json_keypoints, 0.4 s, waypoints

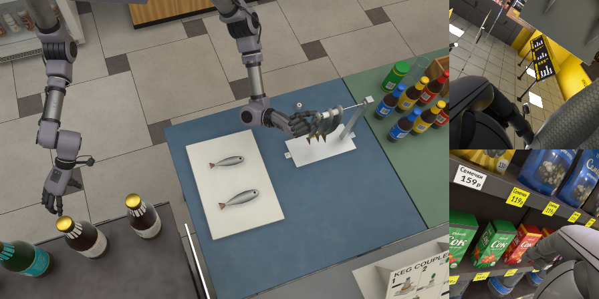R 525 -173 45, 21 -1 -98, 89 -40 20, 96, tips 15 -12 123, 26 105 124, 5 106 125, -16 106 122, -40 102 103. L 285 653 271, -26 89 38, -96 -20 -20, 8, tips 13 -28 124, 21 -56 126, 5 -45 63, -12 -43 56, -28 -40 51. Base. Camera 913 346 1340, -42 1 -91, -4 100 3
{"right": {"points": [499.8, -171.9, 162.2, 473.5, -149.5, 33.5, 577.2, -196.1, 56.5], "thumb": [15.1, -12.1, 123.1], "index": [25.9, 105.4, 124.4], "middle": [5.0, 106.3, 125.3], "ring": [-16.1, 106.2, 121.7], "little": [-39.7, 102.0, 103.2]}, "left": {"points": [316.2, 547.0, 225.6, 271.1, 650.6, 268.3, 298.1, 656.3, 273.8], "thumb": [13.1, -27.6, 124.0], "index": [21.2, -56.4, 125.7], "middle": [5.0, -45.2, 62.6], "ring": [-11.8, -42.6, 55.7], "little": [-27.8, -40.2, 50.6]}, "base": [0.0, 0.0, 0.000]}

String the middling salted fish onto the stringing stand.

{"right": {"points": [500.2, -171.7, 162.2, 473.9, -149.4, 33.5, 577.6, -195.9, 56.5], "thumb": [15.0, -12.0, 123.1]}, "left": {"points": [311.8, 560.9, 225.5, 270.5, 665.2, 269.1, 289.7, 669.3, 273.0], "thumb": [15.2, -38.5, 121.6], "index": [20.2, -44.7, 120.5], "middle": [5.0, -44.4, 63.4], "ring": [-11.5, -41.8, 56.3], "little": [-27.5, -39.9, 50.7]}, "base": [-0.2, 0.5, 0.000]}
